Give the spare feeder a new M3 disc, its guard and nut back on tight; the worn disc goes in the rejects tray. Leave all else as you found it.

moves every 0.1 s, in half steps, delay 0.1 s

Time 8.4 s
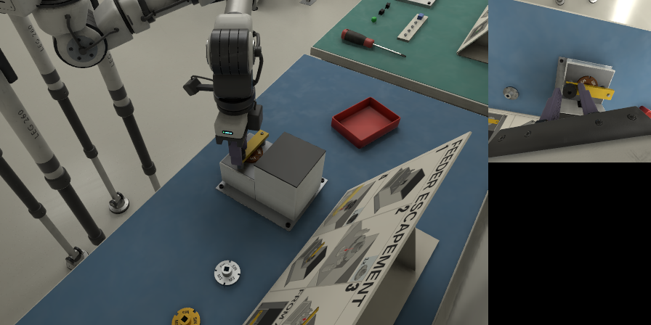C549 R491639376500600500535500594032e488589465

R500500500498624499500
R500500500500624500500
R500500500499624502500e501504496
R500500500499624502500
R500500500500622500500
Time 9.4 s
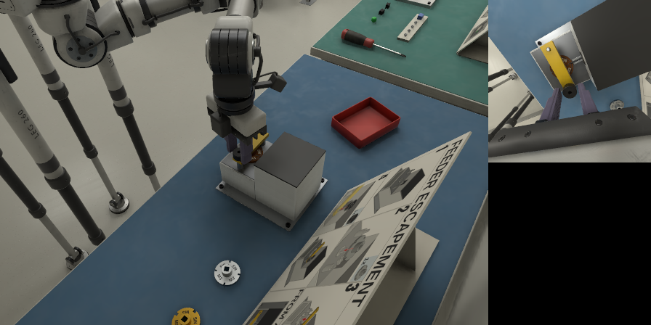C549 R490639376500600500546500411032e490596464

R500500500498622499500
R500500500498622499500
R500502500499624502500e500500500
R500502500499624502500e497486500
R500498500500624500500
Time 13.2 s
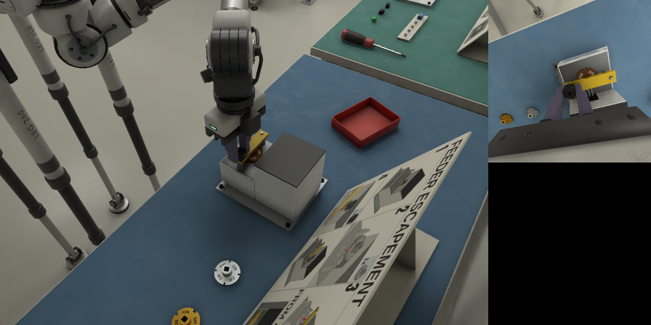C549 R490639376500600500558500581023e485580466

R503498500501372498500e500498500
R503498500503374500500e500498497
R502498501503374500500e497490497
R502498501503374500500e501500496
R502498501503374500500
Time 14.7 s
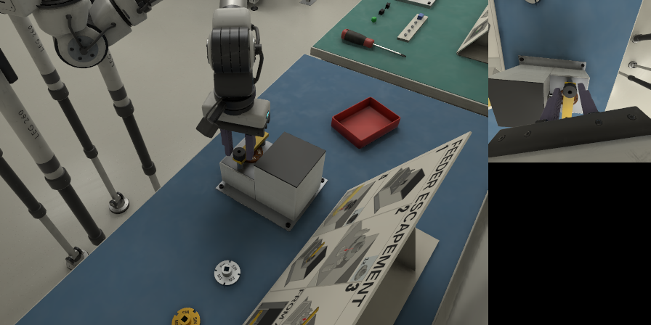C549 R491638376500600500407500538032e484577466

R500502500500600500500
R500502500500620500500e516544500
R500500500500624500500
R500500500499624502500
R498500499499624502500
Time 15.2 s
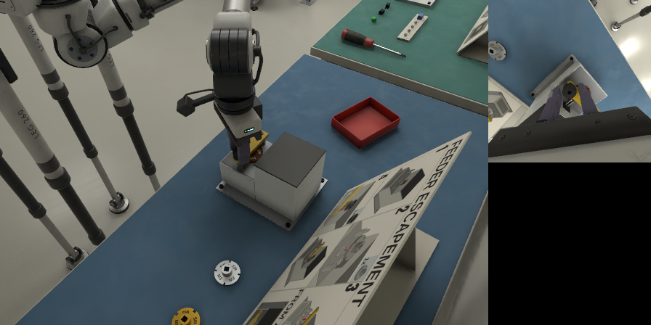C549 R491639376500600500471500596032e487585465

R500500500497624500500
R500500500497624500500
R500500500500624500500e508534496
R498500499500624500500
R498500499499624502500e504516495
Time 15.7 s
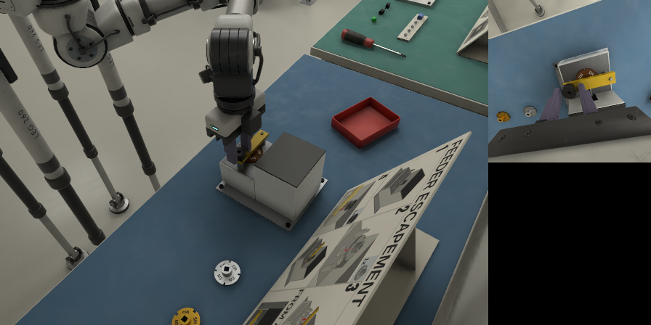C549 R490639376500600500579500561032e490595464

R500500500499622502500e499494502
R502500501498622499500
R500500500498624499500
R500500500499624502500e499496504
R500500500499624502500
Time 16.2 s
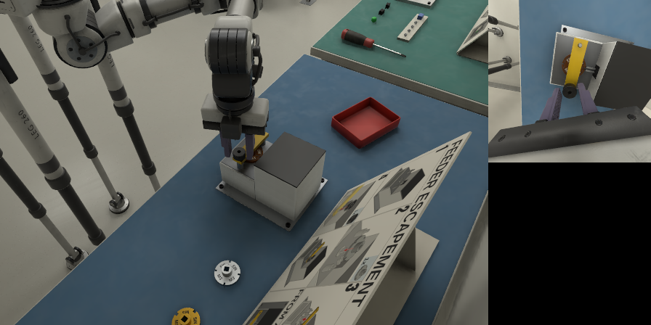C549 R490639376500600500595500468032e490596464

R502500501500624500500
R500502500500624500500e498490499
R500500500499624502500
R500498500499624502500
R500500500499624502500e501506498
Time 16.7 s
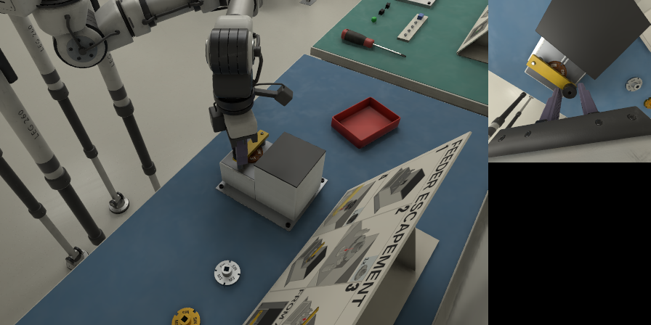C549 R490638376500600500503500400032e490596464

R501502498500624500500e498488499
R500500500498624499500
R498500499497624500500
R500500500499622502500
R500500500500616500500
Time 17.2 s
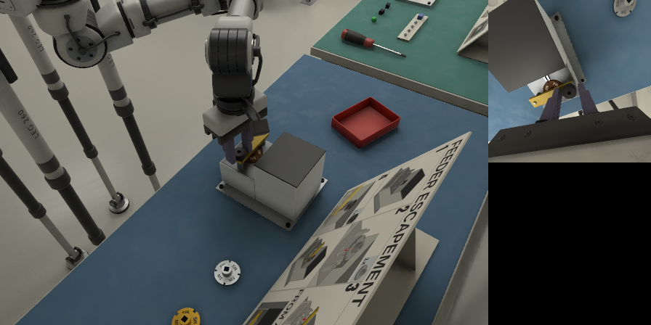C549 R491639376500600500413500451032e490598464

R500500500500576500500
hold
R500500500500504500500
hold
R500500500500500500481
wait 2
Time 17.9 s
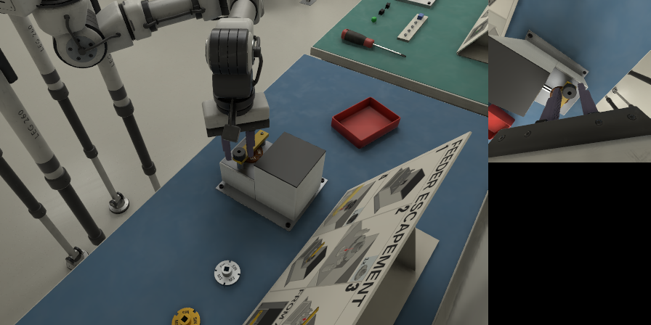C549 R491639376500600500401500483032e490600463

hold
hold
hold
R500500500500492500500
R500500500500450500500
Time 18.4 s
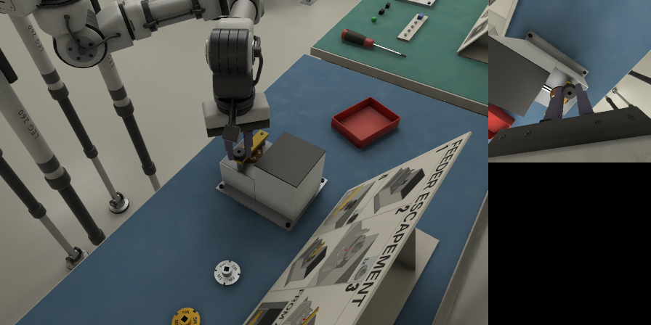C549 R491639376500600500402500481023e490600463

R500498500501404498500
R500498500501378498500
R500498500501374498500
R500498500501374498500
R500498500503374500500
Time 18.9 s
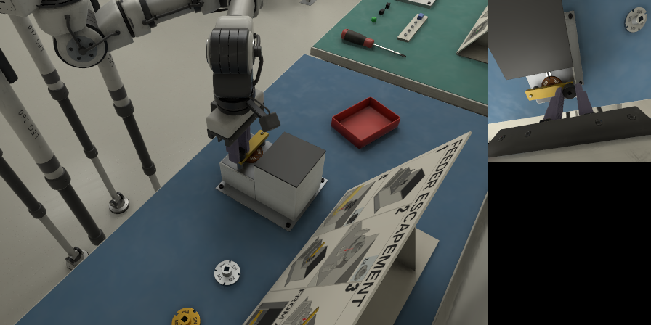C549 R491639376500600500462500408023e489594465

R500498500503374500500
R500498500503374500500
R500498500503374500500
R500498500503374500500e487454500
R500498500503374500500
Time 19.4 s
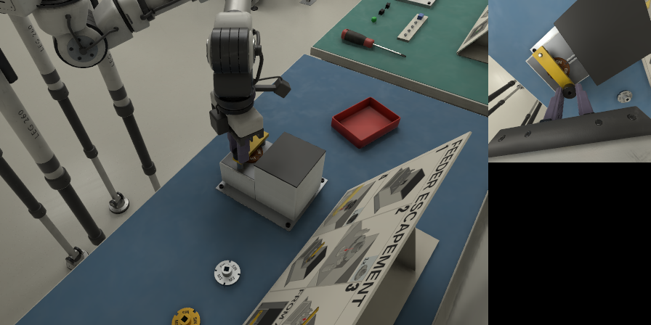C549 R491639376500600499557499418023e488587466

R500498500503372500500
R500498500504372501500e495482496
R500498500504374501500e499492494
R500498500502374501500e500498500
R500498500502374501500e500500500
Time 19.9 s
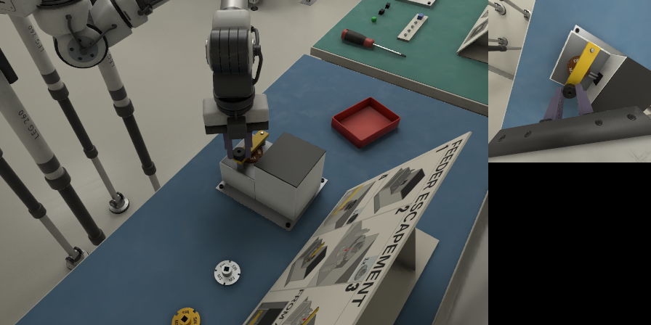C549 R490639376500600500596500527023e485579466

R500498500502374501500e503508500
R500498500501374498500e503506500
R500498500501374498500e498494499
R500498500503374500500e501502498
R502498501503372500500
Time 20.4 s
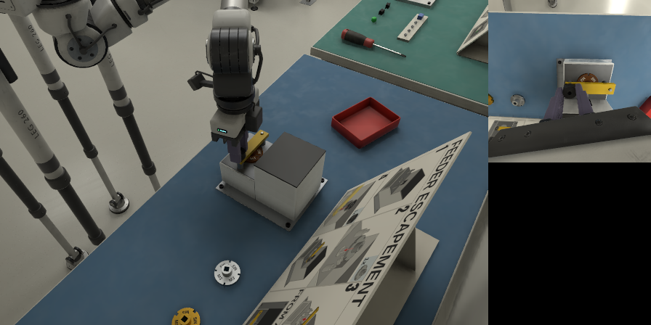C549 R490638376500600499529501596023e485580466

R502498501503372500500e501502498
R502498501503374500500e500498497
R502498501503374500500
R502498501503374500500
R502498501503382500500e495484496
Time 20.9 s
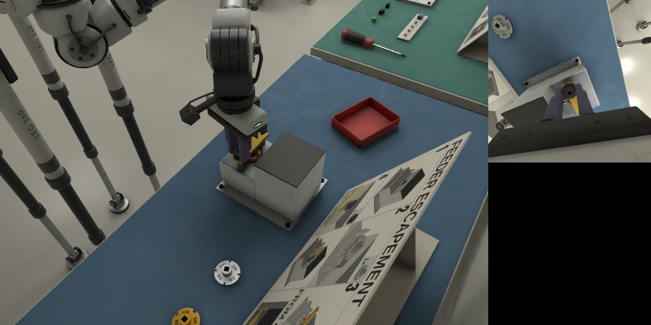C549 R490638375500600499419501559023e484576466

R502498501503422500500e504508498
hold
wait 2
R500500500500500500500
hold
hold
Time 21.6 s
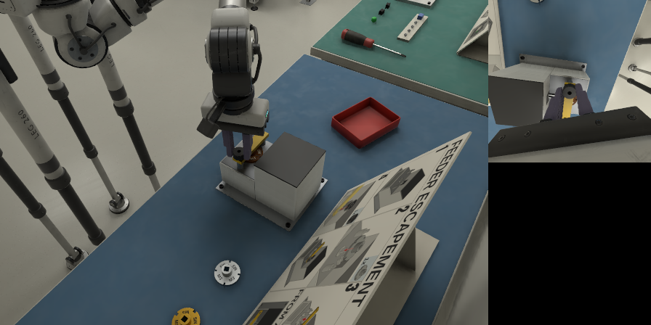C549 R490638375501600499404501528023e484577466

hold
R502500501502504501515
R502498501502506501509
R502498501502514501500
R502498501502530501500
R500500500500566500500
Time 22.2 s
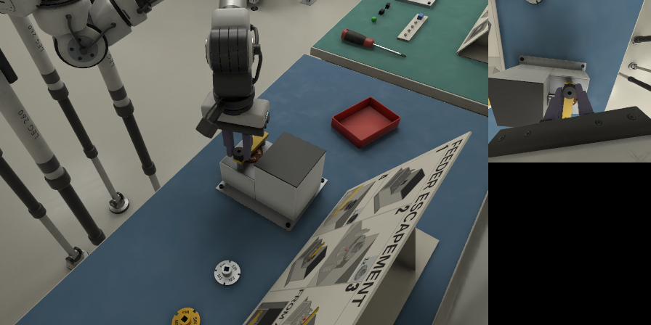C549 R491638376500600499406500535036e485578466

R498502499500600500500
R498502499500620500500
R500500500500624500500e514544499
R500500500499624502500
R500500500499622502500
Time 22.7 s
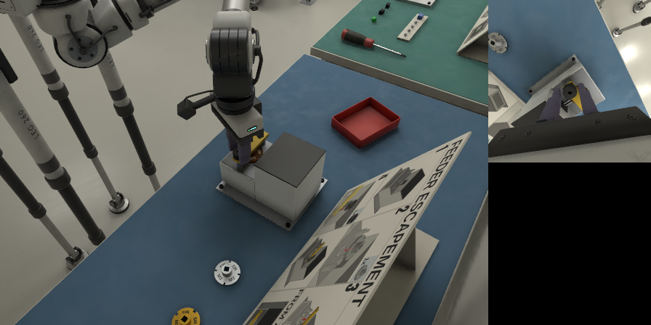C549 R491638376500600500461500592032e487585465

R500500500497624500500
R500500500498624499500
R500500500500624500500
R498500499500624500500
R498500499499624502500e501504498
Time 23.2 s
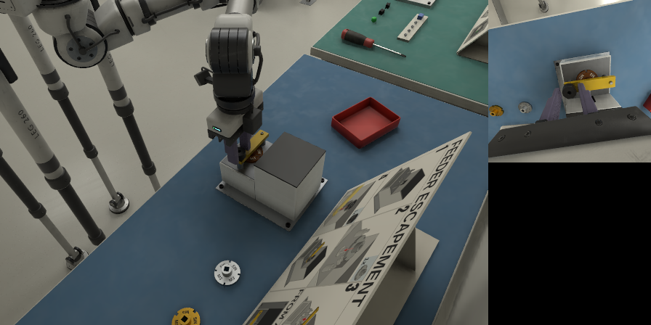C549 R491638376500600500564500577032e489593465

R500500500499624502500
R502500501499622502500
R500500500499622502500e500504503
R500500500497624500500e496486505
R500500500498624499500
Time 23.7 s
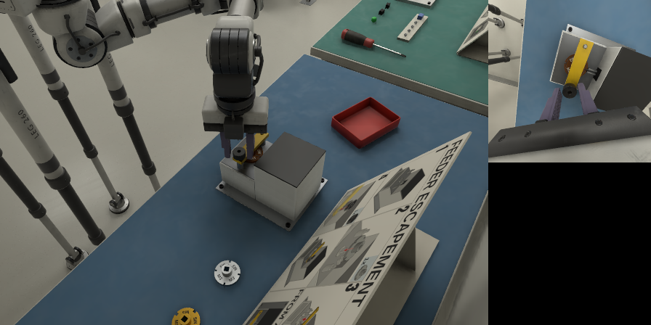C549 R491638376500600500595500468032e489594464

R500500500500624500500e501502498
R500500500500624500500e499494502
R502500501499624502500
R500500500499624502500
R500500500499624502500e499494502
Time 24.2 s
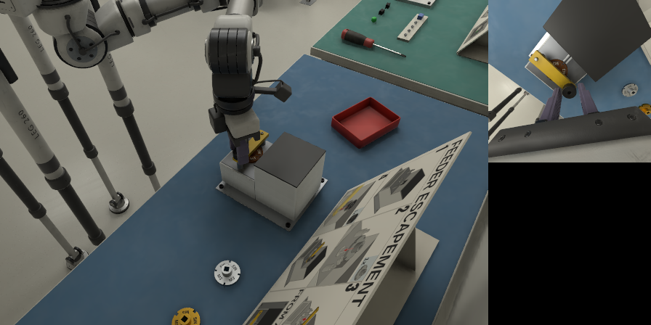C549 R490638376500600500514500401032e490596464

R500500500500624500500
R500498500498622499500
R498502499499624502500
R500502500500624500500
R500500500500616500500
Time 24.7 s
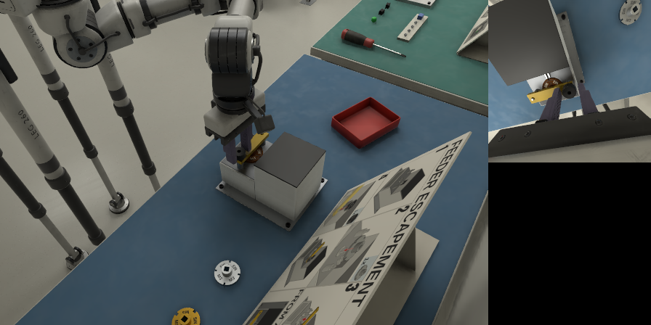C549 R490638376500600500425500433032e490597464

R500500500500574500500
R501500498500530500500
hold
hold
R499500502500498500481
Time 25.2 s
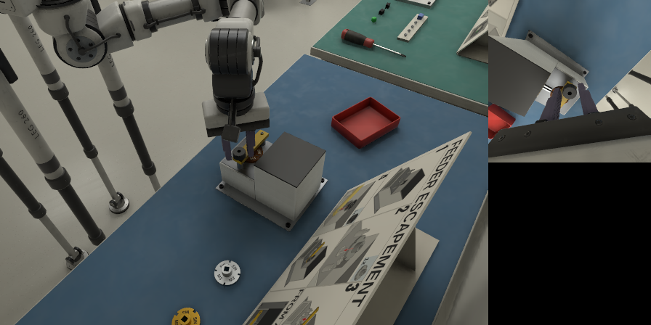C549 R491638375500600500401500483032e491600463

hold
R500500500
hold
hold
hold
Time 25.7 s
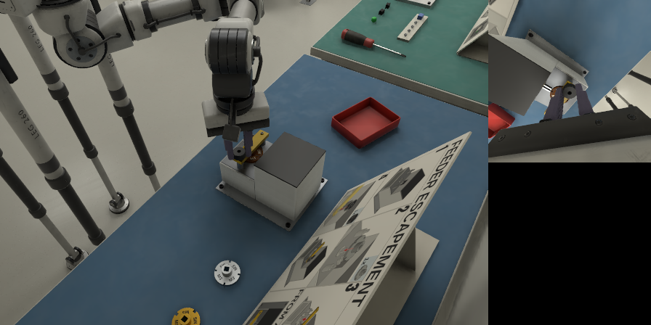C549 R491638376500600500402500482023e491600463

R500500500500492500500
R500500500500452500500
R500500500500406500500
R500500500500380500500
R500500500500374500500
